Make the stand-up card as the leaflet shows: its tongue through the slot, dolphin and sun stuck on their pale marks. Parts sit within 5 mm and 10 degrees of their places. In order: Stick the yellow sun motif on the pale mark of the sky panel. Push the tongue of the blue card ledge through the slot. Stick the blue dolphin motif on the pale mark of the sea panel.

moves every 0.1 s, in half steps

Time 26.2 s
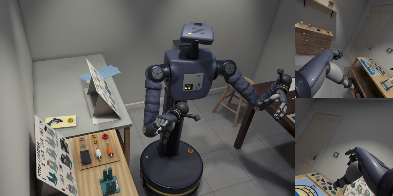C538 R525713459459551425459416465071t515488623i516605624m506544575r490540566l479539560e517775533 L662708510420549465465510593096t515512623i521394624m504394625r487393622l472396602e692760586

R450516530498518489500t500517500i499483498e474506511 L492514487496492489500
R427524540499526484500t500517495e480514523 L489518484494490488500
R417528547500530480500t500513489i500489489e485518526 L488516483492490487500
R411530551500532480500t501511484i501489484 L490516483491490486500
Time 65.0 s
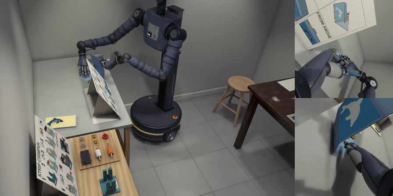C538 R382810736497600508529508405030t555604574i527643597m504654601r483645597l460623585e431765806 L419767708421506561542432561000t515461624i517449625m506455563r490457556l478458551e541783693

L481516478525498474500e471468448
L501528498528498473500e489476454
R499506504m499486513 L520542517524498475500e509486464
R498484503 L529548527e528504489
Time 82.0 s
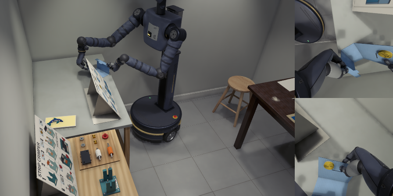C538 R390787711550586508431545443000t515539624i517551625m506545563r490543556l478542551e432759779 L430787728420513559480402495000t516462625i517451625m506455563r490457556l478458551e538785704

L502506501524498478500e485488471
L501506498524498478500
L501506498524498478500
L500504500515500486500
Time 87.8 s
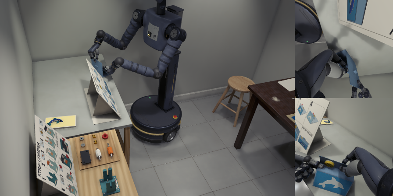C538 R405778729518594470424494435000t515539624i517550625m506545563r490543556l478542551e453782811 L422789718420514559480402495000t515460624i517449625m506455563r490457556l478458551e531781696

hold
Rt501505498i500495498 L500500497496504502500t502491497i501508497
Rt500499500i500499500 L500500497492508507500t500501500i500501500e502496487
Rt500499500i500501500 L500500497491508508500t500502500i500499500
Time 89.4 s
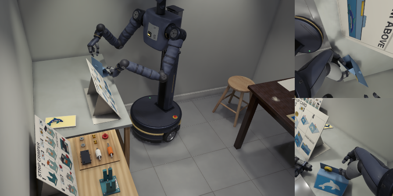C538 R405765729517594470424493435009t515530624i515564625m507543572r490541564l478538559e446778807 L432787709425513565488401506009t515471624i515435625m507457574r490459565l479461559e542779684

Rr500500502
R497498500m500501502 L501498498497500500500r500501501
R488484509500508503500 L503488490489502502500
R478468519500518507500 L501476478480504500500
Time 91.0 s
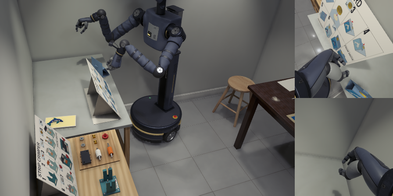C538 R372723751458587472409459509009t515530624i515564625m507543574r490541565l478538559e428761802 L436761682437568539493446584009t515471624i515435625m507457574r490460566l479461560e531755661

R455436533497536518500 L505460464460508500500
R454436531497536518500 L505460464460508500500
R454440531496536515500 L504458465461508498500
R458444529496534515500 L505460464461506498500
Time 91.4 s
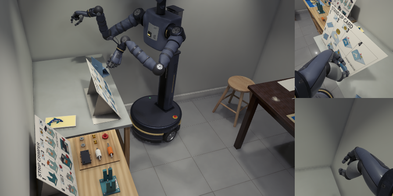C538 R362710758443580483420450534009t515530624i515564625m507543574r490541565l478538559e422753799 L438753674440577521498472596009t515471624i515435625m507457574r490460566l479461560e530746656

R467454523498526513500 L505462464461506498500
R475466516498518509500 L505462466463508499500
R488482509499510504500 L503468472468506499500
R498494503 L503476480476504499500
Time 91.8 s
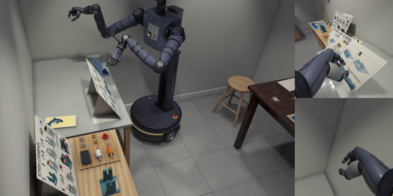C538 R358704761437577489427447543009t515530624i515564625m507543574r490541565l478538559e419748797 L439746666442581504502497600009t515471624i515435625m507457574r490460566l479461560e530739652

R500500500 L501488488
hold
L500500500500500500500
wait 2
B501500505
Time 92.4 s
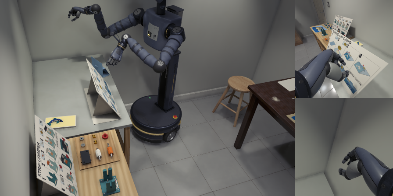C538 R357704761437577489427447543009t515530624i515564625m507543574r490541565l478538559e420748797 L439745665442582501503500600009t515471624i515435625m507457574r490460566l479461560e530738651

B502500513
B503500523
R501500496 L502502497 B503500533
B505500542
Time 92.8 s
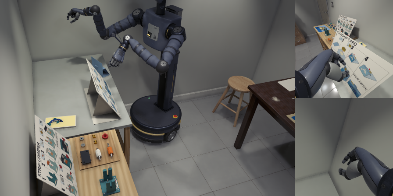C538 R358704749438577485425447539009t515530624i515564625m507543574r490541565l478538559e418748789 L445745659442582498497500600009t515471624i515435625m507457574r490460566l479461560e537738650

R502498497 L504500498 B506500550
R501498496 B507500557
R501500496 B508500564
L501500498 B509501570
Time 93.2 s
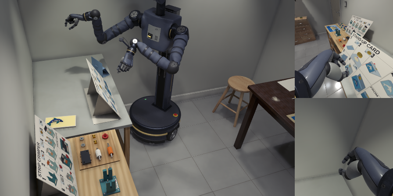C538 R362704717441577475419447526009t515530624i515564625m507543574r490541565l478538559e415748766 L463745642443582488480500598009t515471624i515435625m507457574r490460566l479461560e556738649

L502500497 B509501575
B509501579
R503498500 Le502492497 B510501581
B510501583
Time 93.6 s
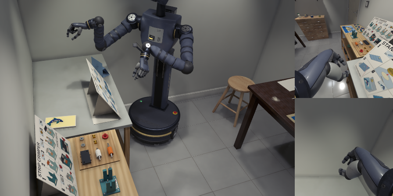C538 R378704674449577462416447506009t515530624i515564625m507543574r490541565l478538559e418748734 L494745624448582476458500591009t515471624i515435625m507457574r490460566l479461560e582737652

B510501583
B510501582
B510501580
B509501578
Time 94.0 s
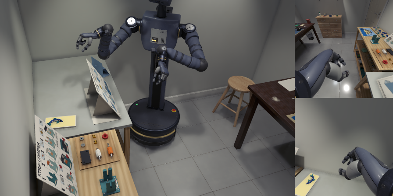C538 R404704634459577451417447486009t515530624i515564625m507543574r490541565l478538559e428748702 L529745614455582464438500578009t515471624i515435625m507457574r490460566l479461560e608737662

B509501574
B508501568
R499500502 B507501561
B507501555
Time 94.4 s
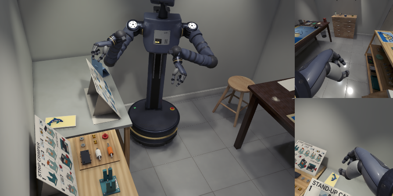C538 R434704606470577444421447469009t515530624i515564625m507543574r490541565l478538559e443748678 L559745612463582455423500564009t515471624i515435625m507457574r490460566l479461560e627737676

L498498503 B506501548
R499500502 B505501539
R498500503 L497500500 B503501530
B502500520
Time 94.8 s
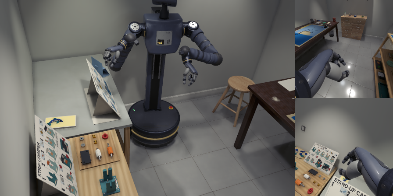C538 R454704593477577440426447460009t515530624i515564625m507543574r490541565l478538559e454748665 L577745614469581451416500554009t515471624i515435625m507457574r490460566l479461560e637737685

R496500502 B501500511
R496500502 L497498500 B502500504
B507500501
R498500499 L498500499 B514500500
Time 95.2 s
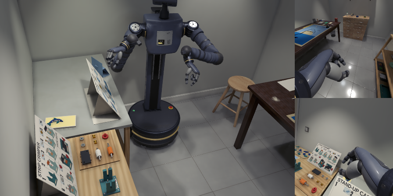C538 R457703591479577440426447458009t515530624i515564625m507543574r490541565l478538559e456748662 L580744614470581450415500552009t515471624i515435625m507457574r490460566l479461560e638737686

B521500500
B528500500
B536500500
B542500500
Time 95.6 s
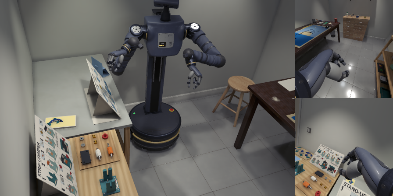C538 R460703579479577440427447458009t515530624i515564625m507543574r490541565l478538559e459748650 L583745603471581450414500551009t515471624i515435625m507457574r490460566l479461560e641737675

B548500500
B554500501
B559500502
B563500503
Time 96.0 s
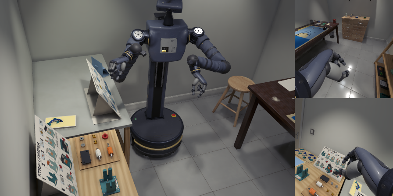C538 R465703556479577439427447457009t515530624i515564625m507543574r490541565l478538559e464748628 L588745581471581450414500551009t515471624i515435625m507457574r490460566l479461560e645737653

B566500504
B569500504
B572501504
B573501504
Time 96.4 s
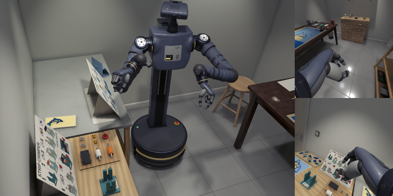C538 R473704527480577439427447456009t515530624i515564625m507543574r490541565l478538559e471748598 L596745553471581450413500550009t515471624i515435625m507457574r490460566l479461560e652737626

B574500503
B574500502
B573500504
B571500504
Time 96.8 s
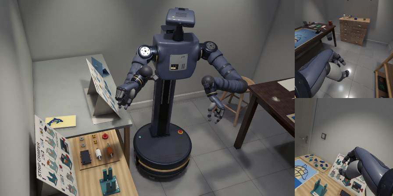C538 R481704495481577439428447456009t515530624i515564625m507543574r490541565l478538559e478748567 L604745522472582450413500549009t515471624i515435625m507457574r490460566l479461560e660737596

B569500504
R500498503 B566501504
B562501504
B557500502
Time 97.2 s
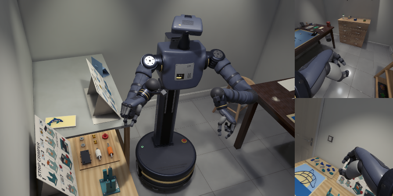C538 R490704466481577439429447455009t515530624i515564625m507543574r490541565l478538559e486748538 L612745495472582449412500548009t515471624i515435625m507457574r490460566l479461560e667737570

B552500501
B546500502
B540500502
B534500502
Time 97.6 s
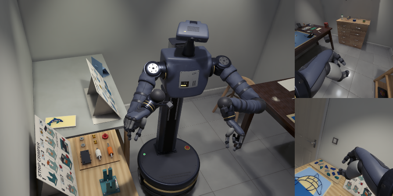C538 R495704446482577439429447454009t515530624i515564625m507543574r490541565l478538559e491748518 L617745476473582449412500548009t515471624i515435625m507457574r490460566l479461560e672737551

B527500502
B520500501
B512500501
B505500501
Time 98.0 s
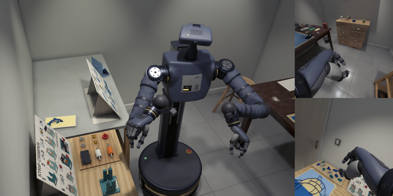C538 R498704437482577439429447454009t515530624i515564625m507543574r490541565l478538559e493748509 L620745467473582449412500548009t515471624i515435625m507457574r490460566l479461560e674737542

hold
hold
hold
hold
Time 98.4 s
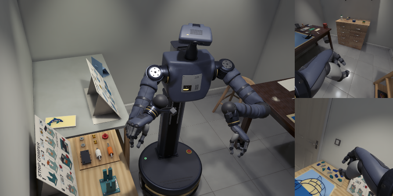C538 R498703438482577439429447454009t515530624i515564625m507543574r490541565l478538559e493748509 L620745467473581449412500547009t515471624i515435625m507457574r490460566l479461560e674737542

hold
hold
hold
hold
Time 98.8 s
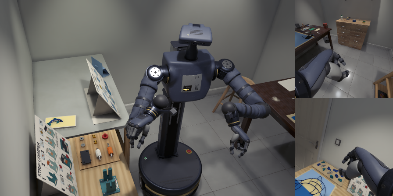C538 R498704437482577439429447454009t515530624i515564625m507543574r490541565l478538559e494748509 L620745467473582449412500547009t515471624i515435625m507457574r490460566l479461560e674737542

Rt500495502i500506502
Rt500483503i499520503
Rt500470501i499529501
Rt500467498i500531497
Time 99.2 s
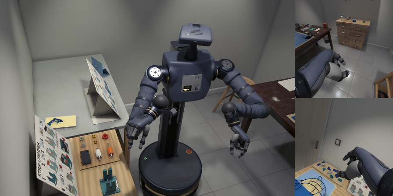C538 R498704437482577439429447454036t515513627i514584628m507544574r490541565l478538559e494748509 L620745467473582449412500547009t515471624i515435625m507457574r490460566l479461560e674737542

Rt500475496i501521495
hold
hold
hold
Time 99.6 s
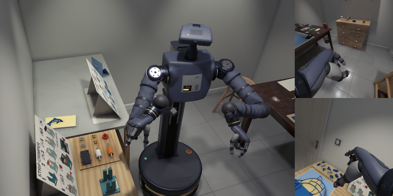C538 R498704437482577439429447454069t515488623i515601625m507544574r490541565l478538559e494748509 L620745467473582449412500547009t515471624i515435625m507457574r490460566l479461560e674737542

hold
hold
R480510520502508497500t500511501i500495500
R457520543506516492500t500516501i500489500
R440526563508522489500t500515497
